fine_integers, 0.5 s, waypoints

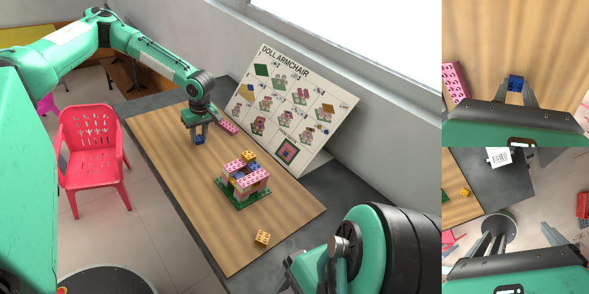R 442 -334 268, 0 0 -100, 0 -100 0, 110. L 531 296 31, 0 0 -100, -99 -11 0, 31. Base. Camera 288 -346 642, 34 64 -69, 92 -39 8
44246,-33377,26795,-31415,1,32,11000,53143,29614,3107,-23344,20954,-20,3070,0,0,0

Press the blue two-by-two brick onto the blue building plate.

44247,-33380,26794,-31407,1,46,11000,53489,28683,5513,-23365,20806,-101,0,3,-5,-3
